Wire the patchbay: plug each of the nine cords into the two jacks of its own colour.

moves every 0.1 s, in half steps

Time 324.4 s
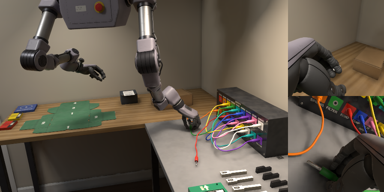C517 R554646572503600508598498482021t515528624i522564625m505564625r489540566l473537559e500546517 L429586638566575494468521408022t515472624i522435625m505434625r489460566l473462559e373540541

hold
Rt501505500i500495500m500496500
R501506498t501506500i500495500m500496501
Rt501506500i500495500m500496501
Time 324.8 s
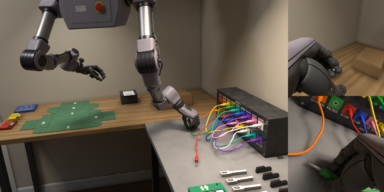C517 R554646572503600508598499482014t514529625i521559625m505559625r489540566l473537559e500546517 L429586638566575494468521408022t515472624i522435625m505434625r489460566l473462559e372540541

Rt501508499i499495500m500495500
Rt501504499i500499500m500495500
Rm500495500
Rt501511497i500494498m500497499
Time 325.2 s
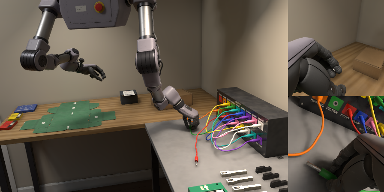C517 R554645572503600508598498482010t515530625i521557626m505554625r489540566l473537559e501546517 L430586638566575494468521408022t515472624i522435625m505434625r489460566l473462559e373540541

Rt502525492i499487496m500493496r500500498l500500498
Rt504537484i498482492m500487492r500500497
Rt505539481i498480491m500485491l500500497
Rm500484491r500500497
